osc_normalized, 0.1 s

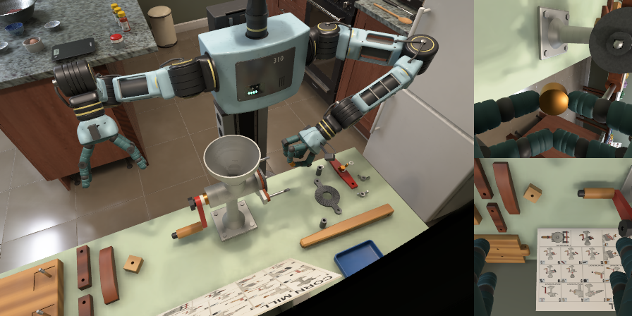R 300 -489 292, 50 0 -87, 0 100 0, 112, tips 19 -66 131, 19 66 131, -19 66 131, -19 -66 131. L 334 -37 139, -4 -81 -58, -1 -58 81, 18, tips 19 17 109, 19 -17 109, -19 -6 108, -19 6 108. Base. Camera 828 -358 832, -62 21 -76, 38 92 -5

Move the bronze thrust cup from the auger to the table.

[0.000, -0.002, -0.001, 0.000, 0.000, 0.000, -1.00, 0.000, 0.000, 0.000, 0.000, 0.000, 0.000, 0.000, 0.000, 0.000, 0.000, 0.000, 0.000, -0.035, 0.045, -0.078, 0.247, -0.009, 0.004, 0.95, 0.000, 0.000, 0.000, 0.000, 0.000, 0.000, 0.000, 0.000, 0.000, 0.000, 0.000, 0.000, 0.000, 0.000, 0.000]
